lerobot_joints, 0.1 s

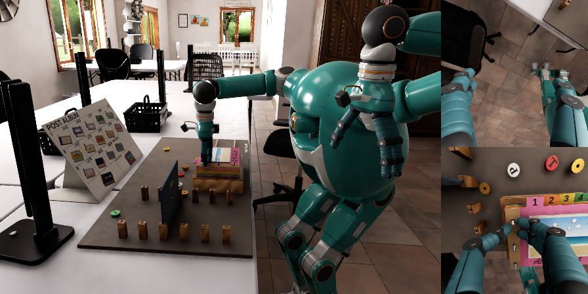R joints 98 46 -60 102 -95 98 9, 487 -69 861, -1 1 -100, -41 -91 -1, 7, tips 0 -13 144, 12 12 145, -12 11 146. L joints 85 129 -42 120 -55 96 -66, 319 423 1053, 0 0 -100, 0 -100 0, 126, tips 0 75 145, 12 -74 147, -12 -74 147. Torso joints 393. Base. Camera 776 847 1275, -33 -88 -35, -94 35 1
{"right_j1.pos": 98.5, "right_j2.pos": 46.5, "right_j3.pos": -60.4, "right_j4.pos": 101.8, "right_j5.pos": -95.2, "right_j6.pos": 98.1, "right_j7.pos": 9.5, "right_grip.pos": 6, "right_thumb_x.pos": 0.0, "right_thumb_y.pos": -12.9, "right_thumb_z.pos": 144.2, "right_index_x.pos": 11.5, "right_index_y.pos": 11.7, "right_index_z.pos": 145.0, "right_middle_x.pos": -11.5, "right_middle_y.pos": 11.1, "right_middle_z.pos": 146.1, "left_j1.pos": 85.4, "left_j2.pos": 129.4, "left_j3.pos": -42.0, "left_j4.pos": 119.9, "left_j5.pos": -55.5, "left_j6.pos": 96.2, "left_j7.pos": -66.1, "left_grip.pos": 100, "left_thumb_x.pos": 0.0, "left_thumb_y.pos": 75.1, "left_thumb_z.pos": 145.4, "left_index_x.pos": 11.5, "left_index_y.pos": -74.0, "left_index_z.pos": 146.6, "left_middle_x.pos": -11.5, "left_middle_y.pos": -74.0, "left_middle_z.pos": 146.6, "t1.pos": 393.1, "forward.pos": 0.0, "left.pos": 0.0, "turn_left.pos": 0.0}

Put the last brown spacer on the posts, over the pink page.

{"right_j1.pos": 98.5, "right_j2.pos": 46.5, "right_j3.pos": -60.4, "right_j4.pos": 101.8, "right_j5.pos": -95.2, "right_j6.pos": 98.2, "right_j7.pos": 9.5, "right_grip.pos": 0, "right_thumb_x.pos": 0.0, "right_thumb_y.pos": -10.9, "right_thumb_z.pos": 143.2, "right_index_x.pos": 11.5, "right_index_y.pos": 12.7, "right_index_z.pos": 145.0, "right_middle_x.pos": -11.5, "right_middle_y.pos": 11.2, "right_middle_z.pos": 145.1, "left_j1.pos": 85.4, "left_j2.pos": 129.4, "left_j3.pos": -42.0, "left_j4.pos": 119.9, "left_j5.pos": -55.5, "left_j6.pos": 96.2, "left_j7.pos": -66.1, "left_grip.pos": 100, "left_thumb_x.pos": 0.0, "left_thumb_y.pos": 75.1, "left_thumb_z.pos": 145.4, "left_index_x.pos": 11.5, "left_index_y.pos": -74.0, "left_index_z.pos": 146.6, "left_middle_x.pos": -11.5, "left_middle_y.pos": -74.0, "left_middle_z.pos": 146.6, "t1.pos": 392.9, "forward.pos": -0.2, "left.pos": -0.2, "turn_left.pos": 0.0}
